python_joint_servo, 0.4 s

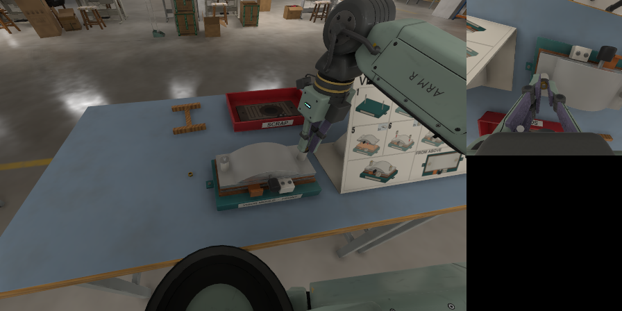R joints 104 111 -65 113 -60 103 5, 519 -252 972, 0 0 -100, -21 98 0, 12. Torso joints 557. Base. Head -10 48. Camera 234 -14 1285, 66 -12 -74, -17 -98 0
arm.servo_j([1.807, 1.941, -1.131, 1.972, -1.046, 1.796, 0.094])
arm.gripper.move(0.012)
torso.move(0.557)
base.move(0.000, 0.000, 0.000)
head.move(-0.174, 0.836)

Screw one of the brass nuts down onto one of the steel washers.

arm.servo_j([1.795, 1.925, -1.124, 1.969, -1.056, 1.811, 0.688])
arm.gripper.move(0.002)
